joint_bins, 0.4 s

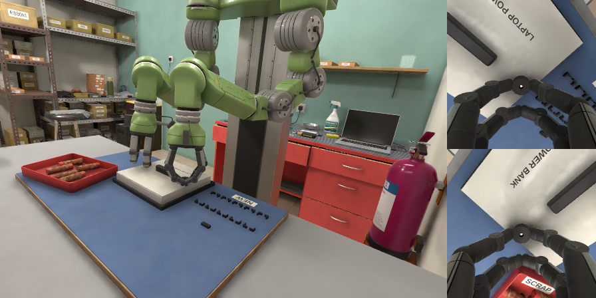R joints -20 -25 72 64 122 139 98, 449 -85 63, 6 -6 -100, 67 74 0, 17, tips 18 -16 145, 18 17 146, -18 6 141, -18 -4 140. L joints -17 -30 79 59 46 -134 18, 449 103 62, 6 5 -100, -67 74 0, 17, tips 19 16 145, 18 -17 146, -18 -5 140, -18 5 140. Torso joints 695. Base. Camera 837 487 314, -78 -55 -28, -59 80 9

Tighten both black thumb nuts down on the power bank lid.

127 131 125 128 117 139 184 5 128 133 124 128 122 122 128 123 124 128 132 125 129 133 117 138 133 127 64 3 128 136 135 128 119 140 128 118 140 128 138 140 129 128 128 128
